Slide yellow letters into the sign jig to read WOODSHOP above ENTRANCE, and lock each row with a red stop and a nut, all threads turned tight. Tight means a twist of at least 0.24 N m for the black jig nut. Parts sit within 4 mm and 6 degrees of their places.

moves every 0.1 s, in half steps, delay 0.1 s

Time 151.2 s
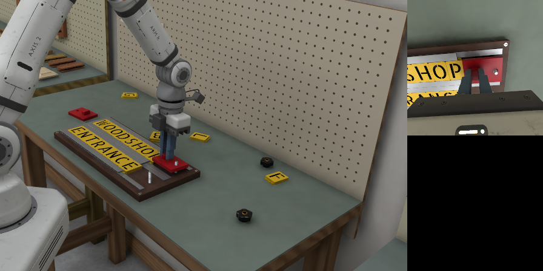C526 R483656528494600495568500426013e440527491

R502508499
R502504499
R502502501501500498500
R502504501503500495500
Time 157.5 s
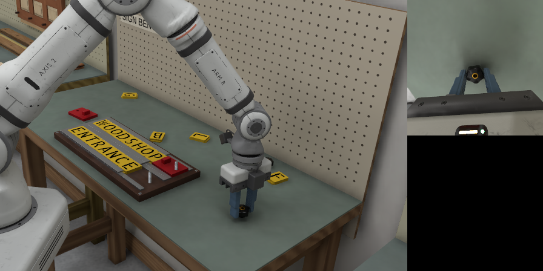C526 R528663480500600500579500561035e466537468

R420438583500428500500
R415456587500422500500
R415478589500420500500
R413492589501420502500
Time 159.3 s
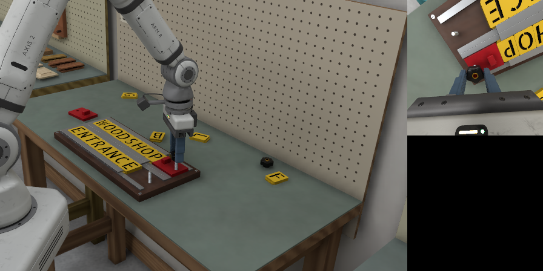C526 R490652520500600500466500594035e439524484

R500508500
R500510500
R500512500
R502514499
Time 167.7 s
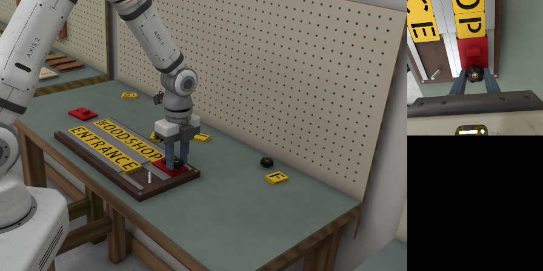C526 R490657520500600500581500559035e442526486

R502500501502630501500
R503500503502630501500
R503500503502630499500
R503500503502630499500
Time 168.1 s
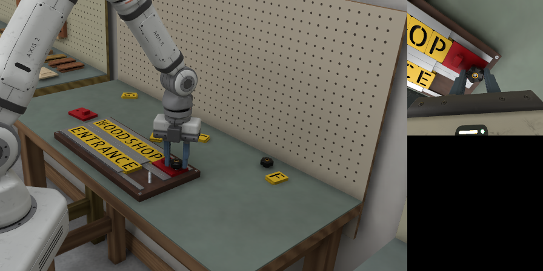C526 R489657520500600499597500474035e442526486

R505500503502630499500
R505500503504630499500
R505500503504630499500
R504500501502630499500
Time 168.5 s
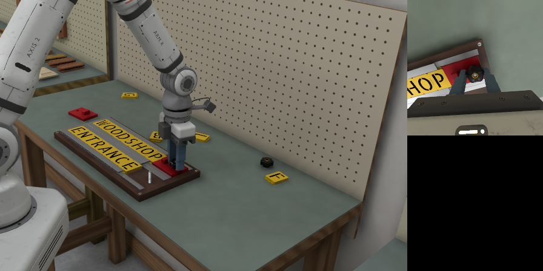C526 R489657520500600499540499408035e442526486

R506500500502630499500
R506500500504630499500
R506500500504630499500
R506500498502628499500
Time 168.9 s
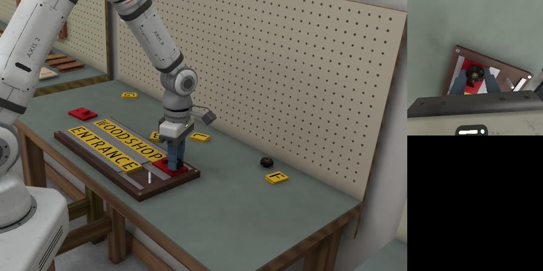C526 R489657520499600499453499412035e442526486

R506500498502630499500
R506500498501630498500
R504500499501630498500
R503500497501630498500
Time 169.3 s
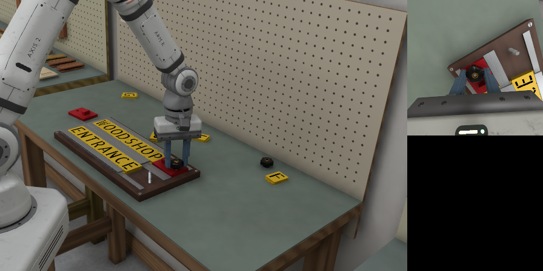C526 R489657520499600499402499481035e443526486

R503500497501630498500
R503500497501622498510
R501500498501580498507
hold
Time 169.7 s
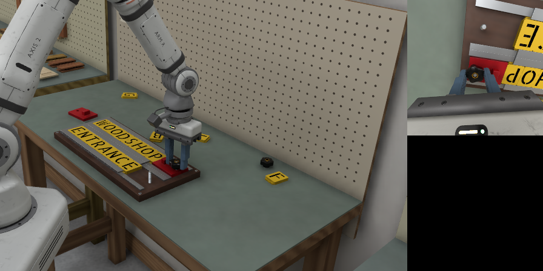C526 R490657520499600500421499561035e443526486

R501500498499506498500
R502500499500492500500
R500500500500450500500
R500500500499404498500
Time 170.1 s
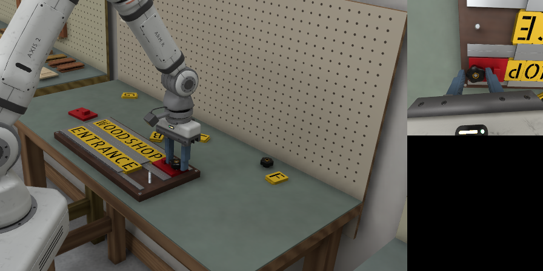C526 R490657520499600500422500563042e443526486

R500500500499378498500
R500500500500372500500
R500500500500370500500
R500500500499370498500
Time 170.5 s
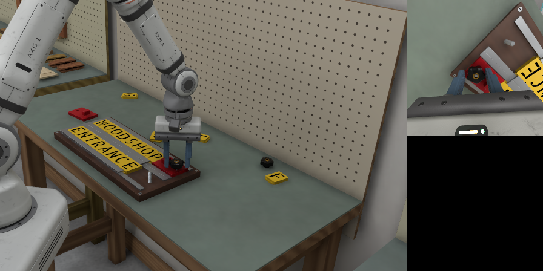C526 R490657520500600500401500485042e443526486

R500500500499370498500
R500500500498370499500
R500498500498372501500
R500498500498372501500
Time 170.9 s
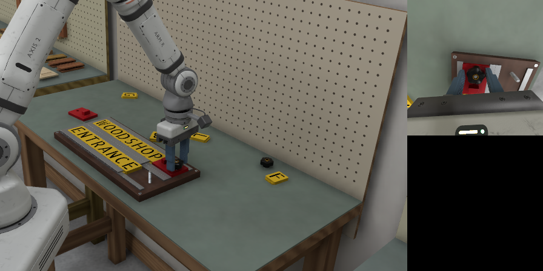C526 R490658520500600500450500413042e442526486

R500500500500370500500
R500500500499370498500
R500500500499370498500
R500500500499370498500
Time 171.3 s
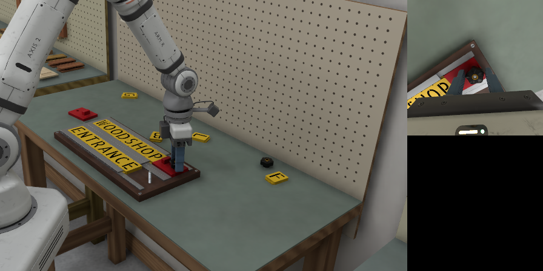C526 R490657520500600500536500407042e442526486

R500500500498370501500
R500500500498372501500
R500500500499372498500
R500500500499370498500
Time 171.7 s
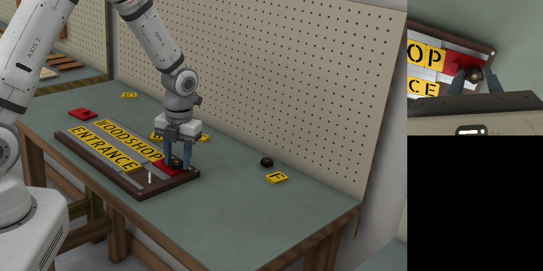C526 R490657520500600500595500470042e443526486

R499498498499370498500
R500500500498370501500
R500500500498372501500
R500500500499370498500
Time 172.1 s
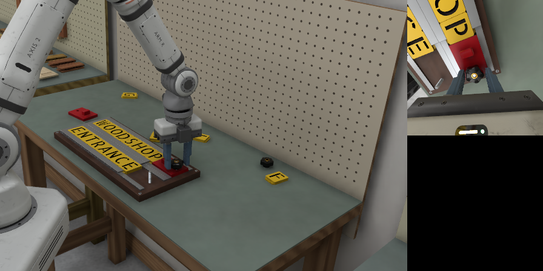C526 R490657520500600500583500556042e442526486

R500498500499370498500
R500500500499370498500
R500500500500372500500
R500500500500380500486
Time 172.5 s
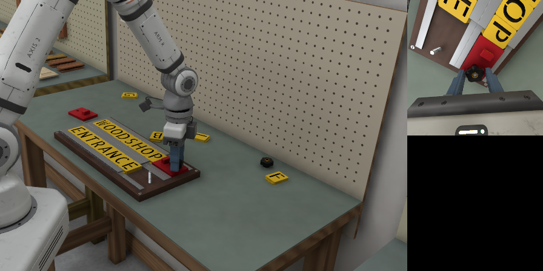C526 R490657520500600500508500600042e442526486

R499498498500420500500
R500500500
R500500500500494500500
hold
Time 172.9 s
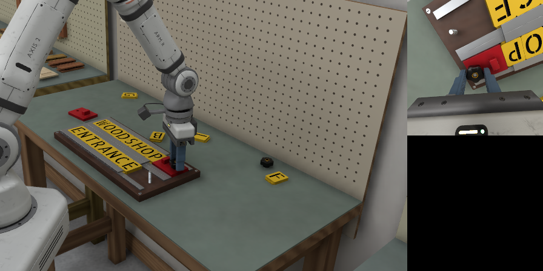C526 R490657520500600500463500593035e443526486

hold
hold
R499500498500500500490
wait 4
R499500498500550500500
R499500498500600500500
R500500500500628500500
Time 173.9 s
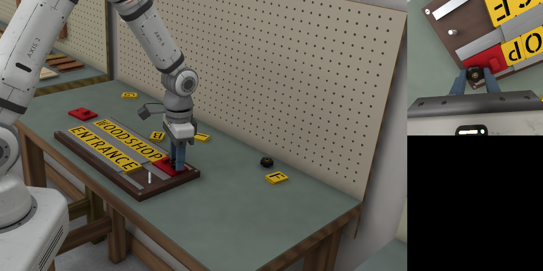C526 R490657520500600500472500596035e442526486

R500500500501628502500
R500500500501630502500
R501500502502630501500
R501500502502630501500
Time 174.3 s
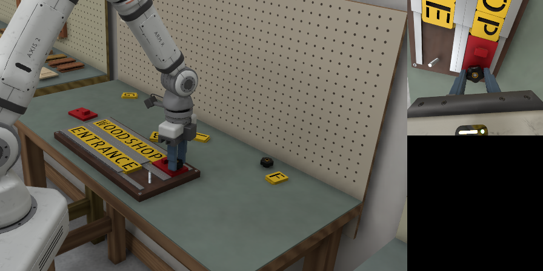C526 R490657520500600500557500582035e442526486

R501500502502630501500
R501500504502630501500
R503500503502630501500
R503500503504630499500
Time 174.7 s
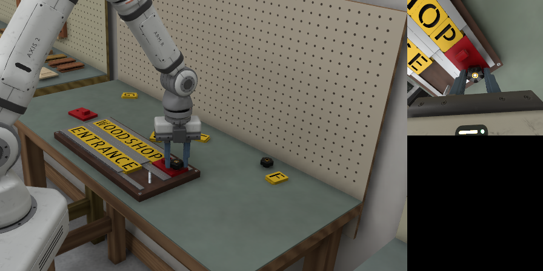C526 R490657520500600499600500507035e442526486

R503500503504630499500
R505500503504630499500
R505500503504630499500
R505500503504630499500
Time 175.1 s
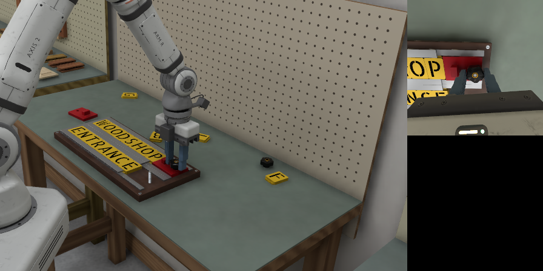C526 R489657520500600499568499426035e442526486

R507500502504630499500
R506500500504630499500
R506500500503630497500
R506500500503630497500
